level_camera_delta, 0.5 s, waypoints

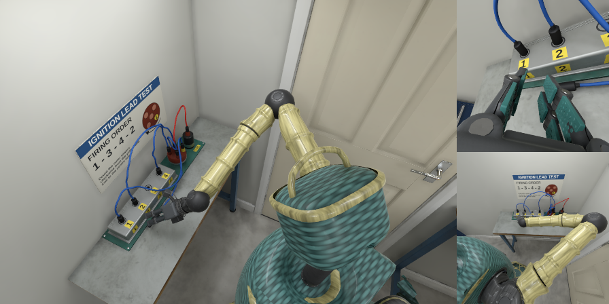R -274 1024 516, -81 59 -1, 46 64 62, 30. Base. Camera 1129, 2 76 65, 100 -3 0

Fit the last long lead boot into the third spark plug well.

R540505510448520467500 B500500500
